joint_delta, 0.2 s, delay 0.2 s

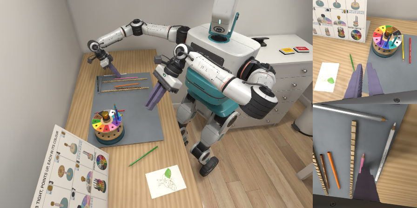R joints 89 67 -102 62 -73 104 -155, 379 -505 876, -40 23 -89, -50 -87 0, 0. L joints 107 24 -83 108 76 -89 75, 506 27 1086, 55 -10 -83, -17 -99 0, 13. Torso joints 343. Base. Camera 824 457 1640, -45 -54 -71, -78 62 2

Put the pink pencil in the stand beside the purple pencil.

R507470505450496520484514 B500500500
